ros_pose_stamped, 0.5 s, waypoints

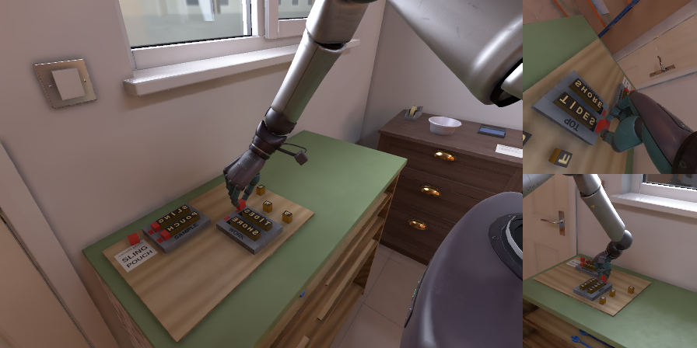R 602 -35 930, 27 1 -96, -6 100 -1, 7, tips 15 32 123, 17 62 125, 7 44 63, -10 42 56, -22 42 51. Base. Camera 140 307 1361, 63 -57 -52, -68 -73 -2
pose: {position: {x: 0.6019, y: -0.0351, z: 0.9304}, orientation: {x: -0.032, y: 0.990, z: -0.002, w: 0.139}}
gripper: {position: 0.0065}
thumb: {thumb_x: 0.0153, thumb_y: 0.0316, thumb_z: 0.1233}
index: {index_x: 0.0165, index_y: 0.0618, index_z: 0.1246}
middle: {middle_x: 0.0065, middle_y: 0.0443, middle_z: 0.0626}
ring: {ring_x: -0.0103, ring_y: 0.0420, ring_z: 0.0563}
little: {little_x: -0.0218, little_y: 0.0418, little_z: 0.0511}
base: {forward: 0.0000, left: 0.0000, turn_left: 0.000}

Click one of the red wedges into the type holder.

pose: {position: {x: 0.5988, y: -0.0352, z: 0.9160}, orientation: {x: -0.027, y: 0.990, z: 0.001, w: 0.136}}
gripper: {position: 0.0000}
thumb: {thumb_x: 0.0206, thumb_y: 0.0628, thumb_z: 0.1091}
index: {index_x: 0.0215, index_y: 0.0316, index_z: 0.1103}
middle: {middle_x: 0.0065, middle_y: 0.0443, middle_z: 0.0625}
ring: {ring_x: -0.0105, ring_y: 0.0422, ring_z: 0.0561}
little: {little_x: -0.0211, little_y: 0.0409, little_z: 0.0518}
